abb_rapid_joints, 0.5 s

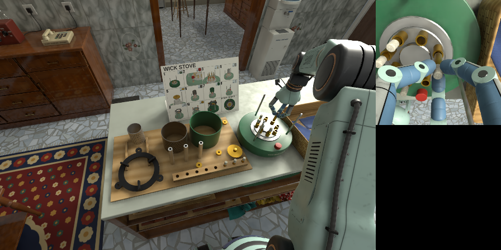R joints 34 41 74 4 59 84, 494 -335 968, 0 0 -100, -50 -87 0, 7, tips 0 -12 146, 10 5 146, -9 5 146. Torso joints 287. Base. Head -12 50. Camera 47 194 1534, 63 -13 -77, -21 -98 0
MoveAbsJ [33.7,40.7,74.1,4.3,59.3,84.1], vmax, fine, tool0;
g_MoveTo 6.8;
Set_thumb [0.0,-12.2,146.0];
Set_index [9.9,5.2,145.8];
Set_middle [-9.3,5.5,145.8];
Set_torso [287.4];
Set_base [0.0,0.0,0.0];
Set_head [-12.1,49.9];

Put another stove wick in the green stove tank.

MoveAbsJ [33.5,41.6,74.8,4.4,57.7,84.2], vmax, fine, tool0;
g_MoveTo 0.0;
Set_thumb [0.0,-5.1,142.5];
Set_index [0.7,0.1,140.4];
Set_middle [0.3,0.2,140.3];
